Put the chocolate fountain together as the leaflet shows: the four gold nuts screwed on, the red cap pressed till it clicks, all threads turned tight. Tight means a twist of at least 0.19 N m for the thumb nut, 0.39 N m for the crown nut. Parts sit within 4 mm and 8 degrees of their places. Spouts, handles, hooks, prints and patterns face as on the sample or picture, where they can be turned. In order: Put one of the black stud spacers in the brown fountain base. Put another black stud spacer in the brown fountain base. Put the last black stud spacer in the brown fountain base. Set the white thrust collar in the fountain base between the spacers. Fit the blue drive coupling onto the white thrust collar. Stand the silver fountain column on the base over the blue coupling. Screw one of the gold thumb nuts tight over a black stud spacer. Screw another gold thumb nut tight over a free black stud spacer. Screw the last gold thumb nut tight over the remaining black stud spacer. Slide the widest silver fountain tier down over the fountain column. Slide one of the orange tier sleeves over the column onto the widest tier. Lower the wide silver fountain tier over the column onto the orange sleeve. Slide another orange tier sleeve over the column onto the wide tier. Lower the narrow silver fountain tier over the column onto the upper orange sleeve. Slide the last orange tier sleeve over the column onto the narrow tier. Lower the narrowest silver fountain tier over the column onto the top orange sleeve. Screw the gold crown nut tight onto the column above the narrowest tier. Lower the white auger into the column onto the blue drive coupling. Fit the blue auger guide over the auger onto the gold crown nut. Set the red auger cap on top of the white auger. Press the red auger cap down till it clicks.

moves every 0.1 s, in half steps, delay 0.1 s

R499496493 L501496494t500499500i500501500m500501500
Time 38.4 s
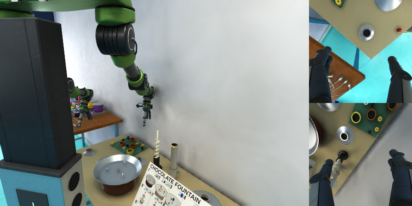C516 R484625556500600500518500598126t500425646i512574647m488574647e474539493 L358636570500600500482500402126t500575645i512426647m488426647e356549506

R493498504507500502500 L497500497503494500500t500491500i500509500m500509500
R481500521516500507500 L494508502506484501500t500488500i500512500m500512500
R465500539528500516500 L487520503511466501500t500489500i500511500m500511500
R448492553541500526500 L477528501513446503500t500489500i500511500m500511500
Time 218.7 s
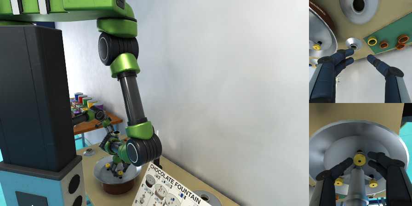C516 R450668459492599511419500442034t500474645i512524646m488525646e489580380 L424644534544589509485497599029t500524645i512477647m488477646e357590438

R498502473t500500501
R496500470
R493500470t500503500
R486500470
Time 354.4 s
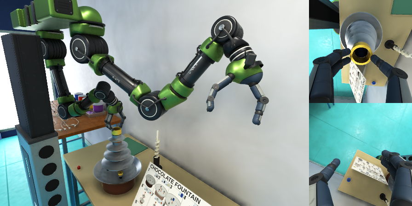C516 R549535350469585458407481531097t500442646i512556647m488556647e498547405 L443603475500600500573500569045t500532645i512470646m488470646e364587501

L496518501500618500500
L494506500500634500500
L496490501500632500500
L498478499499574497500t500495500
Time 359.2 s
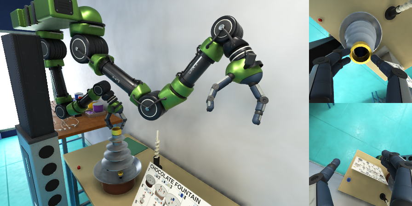C516 R549535351469585458407481531097t500442646i512556647m488556647e498547405 L443602475500600500599500486046t500532646i512469647m488470646e356589507

L496496499500392500500
L498496499501372498500
L498500499501364498500
L498506499501368498500
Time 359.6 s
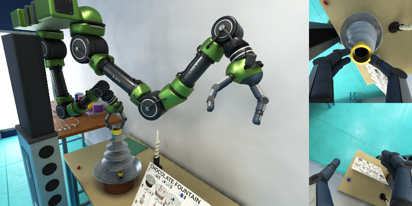C516 R550535351469585458407481531097t500442646i512556647m488556647e498547405 L443602475499600500597501523045t500532646i512469647m488470646e359589504

L498516499501428498500
L498522499501510498500
L496522501502580501500
L494518500500618500500
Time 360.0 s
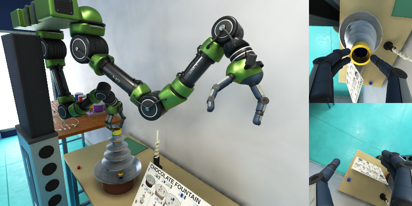C516 R550535350469585458407481531097t500442646i512556647m488556647e498547405 L443604475500600500570500571045t500532645i512469646m488470646e364587501

L493506502500634500500t500498500i500502500
L496488501498634499500
L498476499499574497500t500494499i500501500
L499478497499494497500t500493499
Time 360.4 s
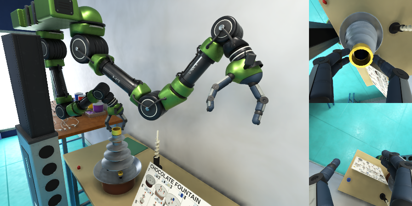C516 R550535351469585458407481531097t500442646i512556647m488556647e498547405 L443605476499600501599501515050t500536646i512469647m488468647e357589506

L497482497499424497500t500492499
L497492497501384498500t500494499
L498500499501370498500t500499500
L501506498501370498500t500502500
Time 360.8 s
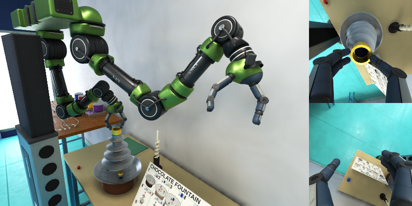C516 R550535351469585458407481531097t500442646i512556647m488556647e498547405 L443603476499600500597501524043t500530645i512469647m488469646e359589504

L500514500501428498500
L498522499501508498500
L496522501502580501500t500503501
L493520502499620502500
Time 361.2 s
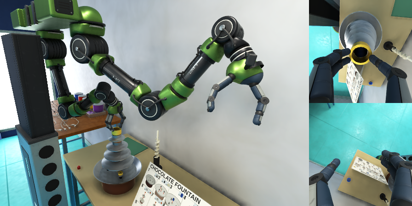C516 R550535350469585458407481531097t500442646i512556647m488556647e498547405 L444603475501600500570499571041t500528644i512469647m488470646e364587501

L493510502499634502500t500505502
L496500501499634502500
L498494499499574502500t500505502
L501492498497494501500t500504502
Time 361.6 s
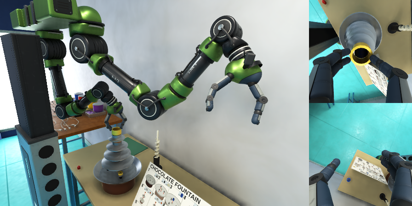C516 R549535351469585458407481531097t500442646i512556647m488556647e498547405 L443603476500600501599499515044t500531644i512469647m488470646e357589506

L499492497498424499500t500504502
L497494497498386499500
L496498499500370500500t500498500
L498504499501370498500t500497499
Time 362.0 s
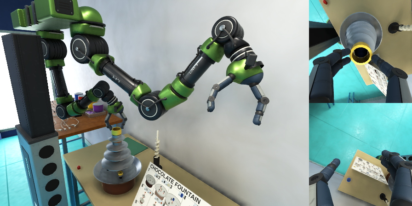C516 R550535351469585458407481531097t500442646i512556647m488556647e498547405 L443603475499600500597500524048t500534646i512469647m488470646e359589504

L498514499501428498500
L498522499501508498500
L497522501500580500500
L493518502500618500500t500499500
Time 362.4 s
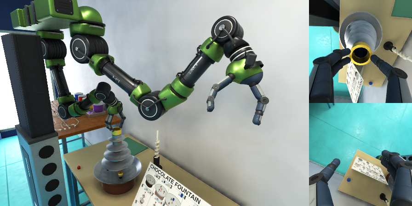C516 R550535350469585458407481531097t500442646i512556647m488556647e498547405 L443603475500600500569500573045t500532646i512469647m488470646e364587501

L493506502500634500500
L496486501500634500500t500495499i500502500
L496476499499574497500t500494499
L497476497499494497500t500492499
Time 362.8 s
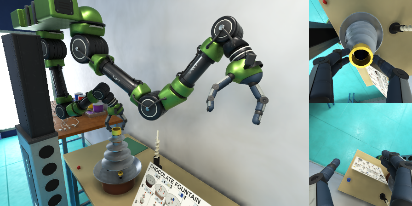C516 R550535351469585458407481531097t500442646i512556647m488556647e498547405 L443605476499600501599501515051t500536646i512469647m488468647e357589506

L498482495499424497500t500491499
L497492497501386498500
L499500497501370498500t500500501
L500506500501370498500t500502500
